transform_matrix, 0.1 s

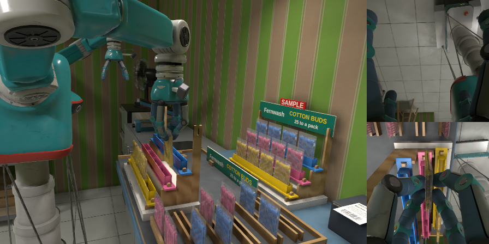R 323 -422 223, 1 -1 -100, -64 77 -1, 11, tips 0 -11 122, 14 0 122, 0 13 123, -11 0 123. L 332 269 322, 0 0 -100, 62 -78 0, 126, tips 0 73 123, 73 0 123, 0 -73 123, -73 0 123. Base. Camera 108 -936 372, 43 88 -21, 90 -43 3
right matrix: -0.769 -0.639 0.007 0.323 -0.640 0.769 -0.010 -0.422 0.001 -0.013 -1.000 0.223; gripper: 0.011; thumb: 0.000 -0.011 0.122; index: 0.014 0.000 0.122; middle: 0.000 0.013 0.123; ring: -0.011 0.000 0.123
left matrix: 0.784 0.621 -0.001 0.332 0.621 -0.784 -0.005 0.269 -0.004 0.003 -1.000 0.322; gripper: 0.126; thumb: 0.000 0.073 0.123; index: 0.073 0.000 0.123; middle: 0.000 -0.073 0.123; ring: -0.073 0.000 0.123
base: 0.000 0.000 0.000

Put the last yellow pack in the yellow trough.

right matrix: -0.768 -0.641 0.002 0.302 -0.641 0.768 -0.005 -0.381 0.002 -0.005 -1.000 0.196; gripper: 0.000; thumb: 0.000 -0.008 0.121; index: 0.009 0.000 0.121; middle: 0.000 0.006 0.119; ring: -0.004 0.000 0.119
left matrix: 0.784 0.621 -0.001 0.332 0.621 -0.784 -0.005 0.269 -0.004 0.003 -1.000 0.321
